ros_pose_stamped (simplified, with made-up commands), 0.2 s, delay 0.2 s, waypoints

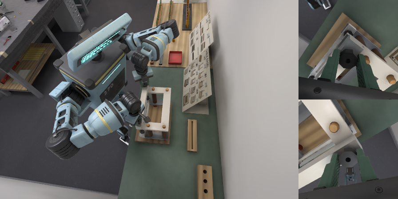R 406 -151 296, 0 0 -100, 8 -100 0, 30. L 303 77 296, 0 0 -100, 65 76 0, 30. Base. Camera 704 -377 1084, -34 40 -85, 85 52 -9
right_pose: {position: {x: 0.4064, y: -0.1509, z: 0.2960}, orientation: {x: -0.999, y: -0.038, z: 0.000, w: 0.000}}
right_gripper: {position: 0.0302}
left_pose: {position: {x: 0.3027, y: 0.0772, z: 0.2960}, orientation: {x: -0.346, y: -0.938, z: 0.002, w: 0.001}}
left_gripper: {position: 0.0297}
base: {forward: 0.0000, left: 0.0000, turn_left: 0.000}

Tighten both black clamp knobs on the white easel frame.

right_pose: {position: {x: 0.4064, y: -0.1509, z: 0.2960}, orientation: {x: -1.000, y: 0.007, z: 0.000, w: 0.001}}
right_gripper: {position: 0.0402}
left_pose: {position: {x: 0.3033, y: 0.0763, z: 0.2963}, orientation: {x: -0.384, y: -0.923, z: 0.002, w: 0.000}}
left_gripper: {position: 0.0397}
base: {forward: -0.0003, left: 0.0000, turn_left: 0.000}
